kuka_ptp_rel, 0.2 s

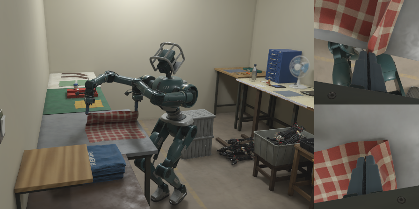R joints 109 38 -110 70 -81 83 -122, 594 -291 927, 14 -7 -99, -47 -88 -1, 2. L joints 96 -4 -80 106 96 -98 81, 280 -99 928, 4 -1 -100, -49 -87 -1, 2. Torso joints 282. Base. Camera 1774 1506 1639, -70 -65 -29, -68 73 2

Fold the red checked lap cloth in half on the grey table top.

R: PTP_REL {A1 0.03, A2 -0.04, A3 0.00, A4 0.03, A5 -0.01, A6 0.03, A7 0.07}
R: GRIP(0.0)
L: PTP_REL {A1 -0.01, A2 0.09, A3 0.03, A4 0.12, A5 0.00, A6 0.01, A7 0.03}
L: GRIP(0.0)
SET_base({forward 21.4, left 32.5, turn_left 0.26})
